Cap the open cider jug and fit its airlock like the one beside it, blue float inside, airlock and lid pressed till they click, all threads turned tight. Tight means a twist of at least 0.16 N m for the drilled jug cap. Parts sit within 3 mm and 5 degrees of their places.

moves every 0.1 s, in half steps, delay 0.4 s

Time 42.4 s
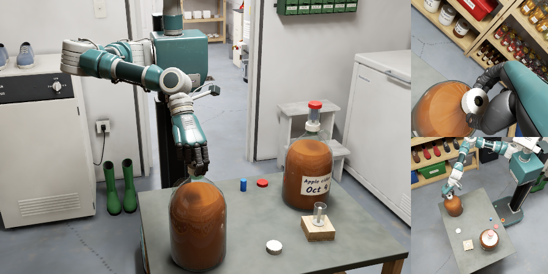C525 R493626472500600501527501404038t515519624i524572625m507572625r490540562l479540556e408567531

R498498501501620502500
R499498503501616502500
R499500503500612500500t504524495m500491497r499501499l500501499
R499498504500596500500
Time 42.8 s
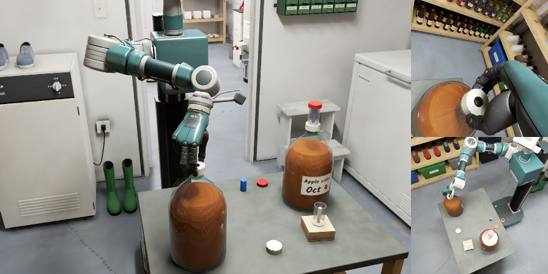C525 R493626472501600500450500414037t514518625i524571626m506571625r490540559l479540553e426564528

R499498504502572499500
R499500504502552499500t506524494m500490496r500501499l500501499
R498502505503544501500
R499500503500536500500
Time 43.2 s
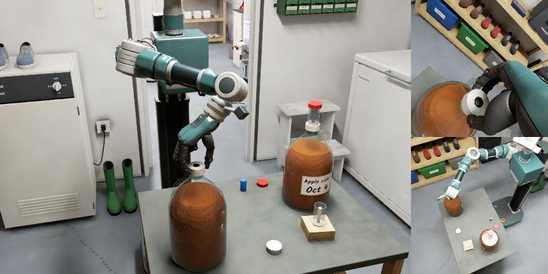C525 R492626472500600499404500474037t513518624i524570626m506571626r490541557l479541552e448569529

R499498503
hold
Rt504522495i498488497r500501499
hold
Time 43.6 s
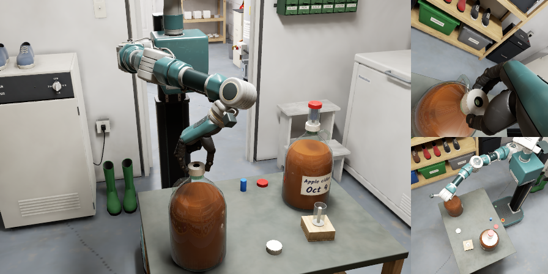C525 R492626472499600500401499510037t514519624i524571626m506571625r490542556l478542551e463575533

R499500504500500500500
hold
hold
hold
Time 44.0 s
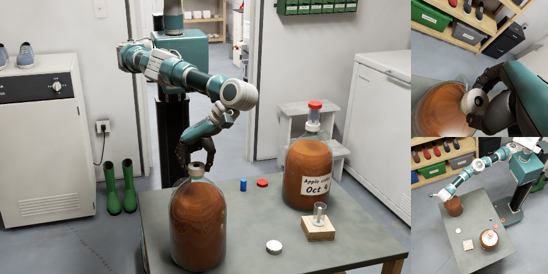C525 R493626472500600500401500515037t514519624i524571626m506572625r490543556l478542551e468577535

R499500504500500500500
hold
hold
hold
hold
